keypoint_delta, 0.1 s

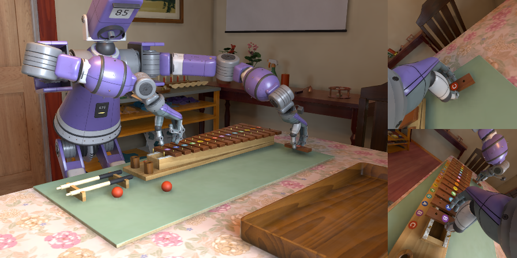R -85 338 1267, 0 100 0, 76 0 64, 41, tips 15 21 125, 24 77 126, 6 76 127, -10 40 62. L 399 405 1456, 0 100 0, -73 0 -68, 23, tips 15 -27 124, 24 -65 125, 6 -66 125, -10 -40 62. Base. Camera 448, 0 23 97, 100 0 0

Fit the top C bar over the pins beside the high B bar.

R492477484499500508502500489t500501500i500496500m500497500r500500503 L488478489508500514493500487t502488497i499507498m500505498r500500498 B500500500
